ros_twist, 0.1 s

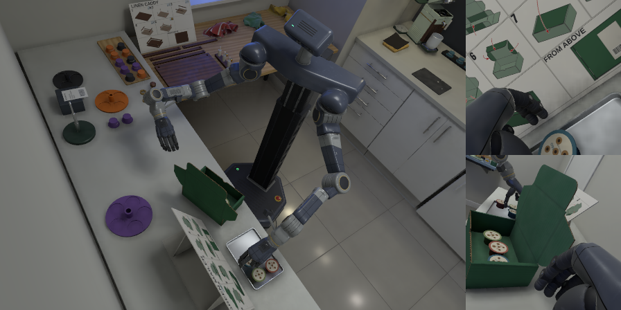R 529 -260 154, -2 42 -91, 55 76 34, 24, tips 15 27 124, 21 67 125, 5 66 125, -13 67 122, -28 69 109. L 683 304 55, 13 -5 -99, -94 31 -14, 75, tips 15 -2 124, 24 -92 126, 6 -92 125, -10 -40 66, -22 -40 59. Base. Camera 1215 356 1334, -56 -26 -79, -60 78 16

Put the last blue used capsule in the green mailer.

right_twist: {linear: {x: 0.000, y: 0.000, z: 0.000}, angular: {x: 0.00, y: 0.00, z: 0.00}}
right_gripper: {position: 0.024}
right_thumb: {thumb_x: 0.000, thumb_y: 0.000, thumb_z: 0.000}
right_index: {index_x: 0.000, index_y: 0.000, index_z: 0.000}
right_middle: {middle_x: 0.000, middle_y: 0.000, middle_z: 0.000}
right_ring: {ring_x: 0.000, ring_y: 0.000, ring_z: 0.000}
right_little: {little_x: 0.000, little_y: 0.000, little_z: 0.000}
left_twist: {linear: {x: -0.002, y: 0.004, z: -0.006}, angular: {x: 0.00, y: 0.00, z: 0.00}}
left_gripper: {position: 0.075}
left_thumb: {thumb_x: 0.000, thumb_y: 0.000, thumb_z: 0.000}
left_index: {index_x: 0.000, index_y: 0.000, index_z: 0.000}
left_middle: {middle_x: 0.000, middle_y: 0.000, middle_z: 0.000}
left_ring: {ring_x: 0.000, ring_y: 0.000, ring_z: 0.000}
left_little: {little_x: 0.000, little_y: 0.000, little_z: 0.000}
cmd_vel: {linear: {x: 0.000, y: 0.000}, angular: {z: 0.00}}
